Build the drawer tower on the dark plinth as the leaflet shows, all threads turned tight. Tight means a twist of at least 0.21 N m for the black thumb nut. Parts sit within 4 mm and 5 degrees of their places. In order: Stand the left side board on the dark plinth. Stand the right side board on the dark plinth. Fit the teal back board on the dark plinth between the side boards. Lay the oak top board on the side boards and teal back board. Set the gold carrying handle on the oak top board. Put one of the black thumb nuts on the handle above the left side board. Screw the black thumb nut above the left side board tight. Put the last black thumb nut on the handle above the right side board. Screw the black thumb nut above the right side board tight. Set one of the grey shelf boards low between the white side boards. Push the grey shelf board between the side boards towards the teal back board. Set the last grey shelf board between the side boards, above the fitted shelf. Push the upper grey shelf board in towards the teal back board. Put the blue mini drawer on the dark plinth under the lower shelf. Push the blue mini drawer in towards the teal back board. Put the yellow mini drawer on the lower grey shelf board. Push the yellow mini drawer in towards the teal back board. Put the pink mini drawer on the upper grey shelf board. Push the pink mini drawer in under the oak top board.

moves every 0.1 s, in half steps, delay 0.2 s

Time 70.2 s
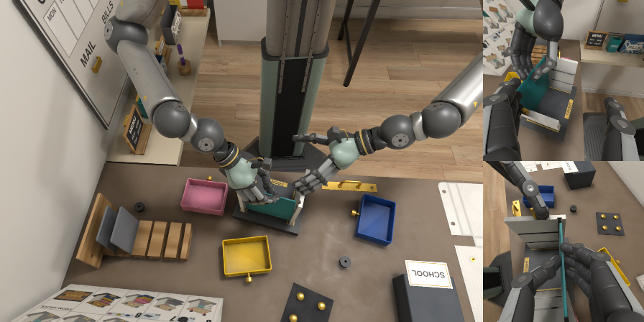C559 R510677331559576474469491405000t500490644i523504645m500507646r477505646e426618411 L531669351415552500502502600126t500576645i523426646m500426647r477426646e649617399

Lr500502501
hold
Ri500497499r500483490
hold
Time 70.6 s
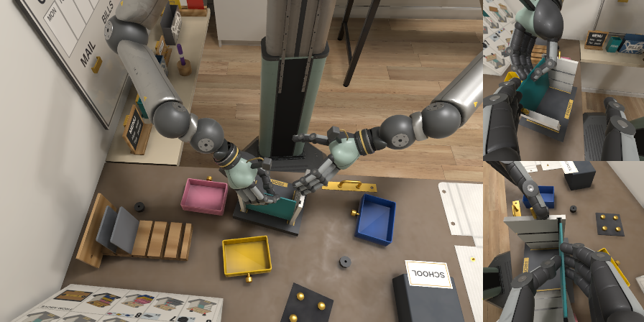C559 R510677331559576473470490405000t500490644i523504645m500507646r477505646e426618411 L531669351415552500502502600126t500576645i523426646m500426647r477425646e649617399

R501498503500500500500 Lr500503501
hold
R501498503
Lr500503502
R501498503500500500500
hold
Lr500504501
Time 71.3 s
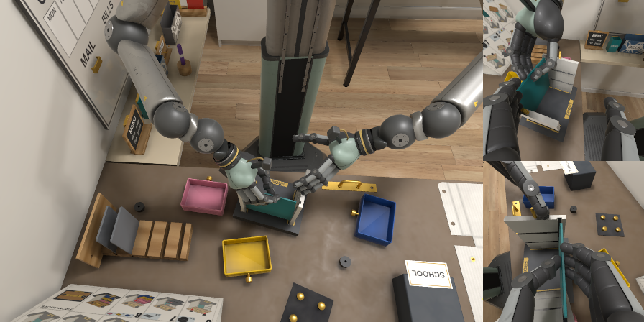C559 R510677331560575473470490405000t500490644i523504645m500507646r477505646e426618412 L531669351415552500502502600126t500576645i523426646m500426647r477425647e649617399

hold
Rt500518490i500497499m500490495r500485492 Lt500499500i500502500m500501500
Rt500508497i500499500m500496498r500494497 L503490503t500496500i500505500m500505500r500506500
Rt500499500i500501500m500501500r500501500 L502472505505498498500t500492500i500508500m500508500r500509500
L498466506503490499500t500490500i500509500m500510500r500510500
Rt500499500i500501500 L496474511502480501500t500490500i500510500m500510500r500498500
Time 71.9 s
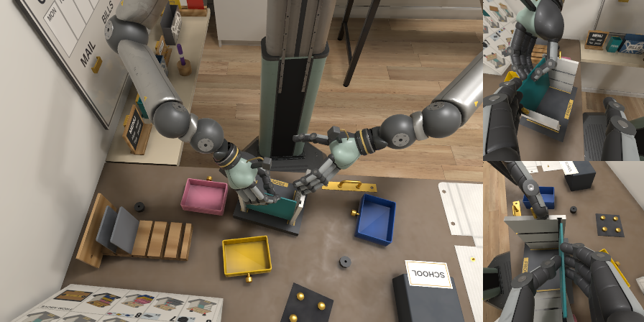C559 R510677331560575473470490405000t500490644i523504645m500507646r477505646e426618412 L531669351415553500502502600126t500574645i523429647m500428647r477428647e649617398

Ri500502501m500501500r500501500 L493484519502472501500t500492500i500510500m500510500
Rt500498500i500503501m500502500r500502500 L492492520503466499500t500493500i500505500m500504500
R499500502t500495500i500508501m500506500r500507500 L491494518503464499500t500494500i500505500m500504500
R497504503504502501500t500494500i500508501m500506500r500508500 L489494517501464498500t500502500i500501500m500501500r500503501
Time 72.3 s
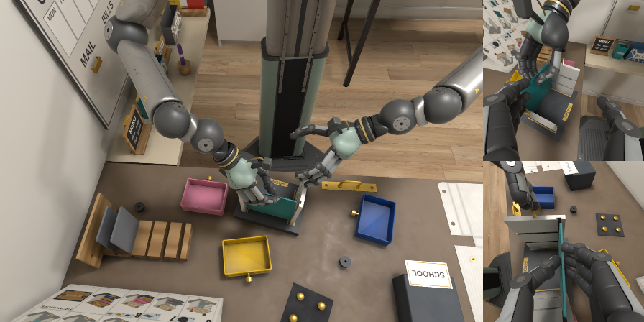C559 R510677331560576473470490405004t500487645i523506645m500509646r477507646e426618412 L530663353416553487485500599102t500562646i523442647m500442647r477428646e652619407

R499508504t500496500i500507501 L489494517500462500500t500496502i500506501m500506501r500509502
R501512503t500499500 L489494517502464501500t500503499i500502500m500501500r500503500
R501514503 L489496517503464499500t500499499i500501500m500502500r500503500
R499514502 L489498517501464498500t500499498m500500499r500504499
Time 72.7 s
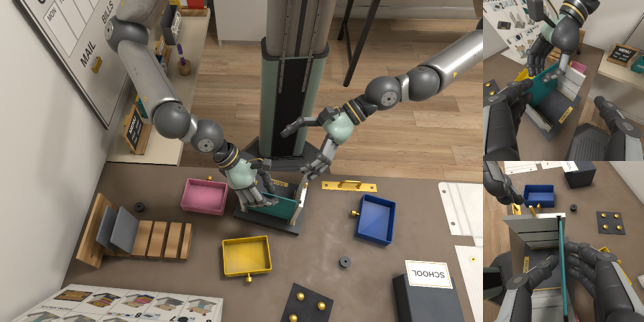C559 R510678331559576474469492405014t500482645i523514646m500515646r477514646e426618411 L528662356423554466458498591095t500559646i523446647m500445647r477433648e650624420

R499512502i500501500 L487506516500464500500t500498499r500508499e455530570
R501510503 L487512516500464500500t500497500r500510500e444532570
R501506503 L487520516501462498500t500494501i500503500m500504500r500501501e428532573
L488524515501462498500t500501500i500499500m500500501r500501500e418530571
